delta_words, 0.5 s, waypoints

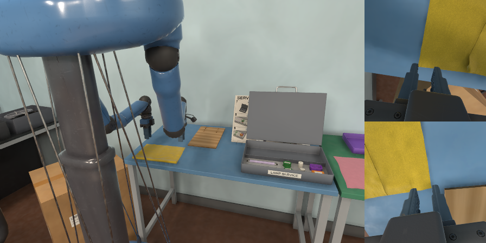R -37 584 1260, -2 100 -6, 29 6 95, 25. L -251 585 1325, -2 100 -6, -29 -6 -95, 25. Base. Camera 647, -2 35 94, 100 6 0

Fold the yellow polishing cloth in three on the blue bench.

R left 1 down 53 away 1 tipaway 0 L right 3 down 53 away 1 B500500500
